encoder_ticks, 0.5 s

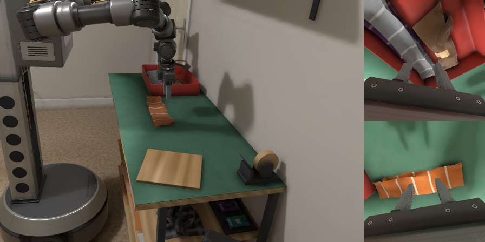R joints 105 19 -121 96 -58 9 -17, 557 -158 100, 6 6 -100, 6 -100 -6, 48. L joints 105 26 -119 87 -60 17 17, 597 213 124, 4 -14 -99, 70 -70 13, 48. Torso joints 675. Base. Camera 327 -1428 608, 21 87 -44, 98 -20 8
3245,2268,671,3143,1383,2152,1859,48,3247,2346,689,3036,1368,2240,2245,48,675,0,0,2048

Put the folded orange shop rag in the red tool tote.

3235,2366,628,3178,1391,2151,1786,48,3259,2229,690,3103,1382,2206,2195,48,676,0,0,2048
